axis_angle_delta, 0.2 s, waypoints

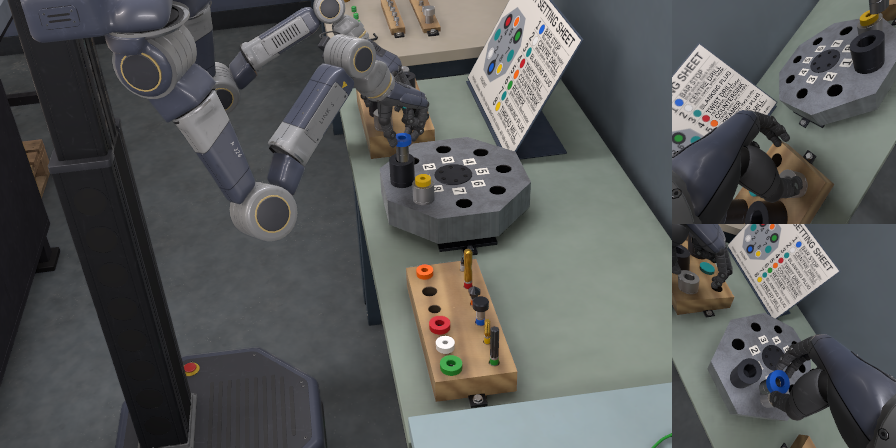R 475 -34 988, 0 0 -100, 86 51 0, 25, tips 15 26 124, 24 67 126, 6 66 125, -10 43 56, -22 41 51. L 472 237 920, 0 -1 -100, -90 43 0, 53, tips 15 -13 124, 24 -80 125, 6 -81 125, -10 -40 66, -22 -40 59. Base. Camera 302 -1462 1820, 2 81 -58, 99 -8 -9

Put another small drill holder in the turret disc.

right position: 0.0 4.1 -1.1; rotation: 0.93 -0.33 -0.13 0.3; gripper: 1.1; thumb: 0.5 3.8 -1.7; index: -0.4 -2.2 -0.8; middle: -0.1 -1.9 -0.9; ring: 0.0 0.0 0.0; little: 0.1 -0.1 0.1
left position: 0.0 4.1 -4.5; rotation: 0.68 0.47 0.56 0.6; gripper: 5.2; thumb: 0.0 0.1 0.0; index: 0.0 -0.1 0.0; middle: 0.0 0.0 0.0; ring: 0.0 0.0 0.0; little: 0.0 0.0 0.0
base: 0.0 0.0 0.0
